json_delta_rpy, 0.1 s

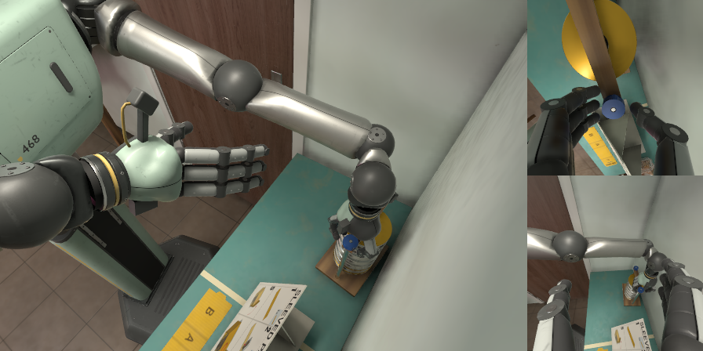R 471 0 647, 35 82 -45, 93 -33 12, 126, tips 0 -75 145, 23 74 147, 0 74 147, -23 74 147. L 702 99 279, 1 -1 -100, 75 -66 2, 44, tips 0 31 145, 23 -30 146, 0 -30 147, -23 -30 146. Base. Camera 657 -249 988, -25 53 -81, 94 35 -6

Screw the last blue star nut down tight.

{"left": {"position": {"x": -1.5, "y": 1.2, "z": 1.1}, "rotation": {"roll": -0.2, "pitch": -0.2, "yaw": 6.6}, "grip": 0.29, "thumb": {"thumb_x": 0.0, "thumb_y": -5.0, "thumb_z": -1.0}, "index": {"index_x": 0.0, "index_y": 2.6, "index_z": 0.1}, "middle": {"middle_x": 0.0, "middle_y": 3.6, "middle_z": 0.1}, "ring": {"ring_x": 0.0, "ring_y": 2.0, "ring_z": 0.0}}}
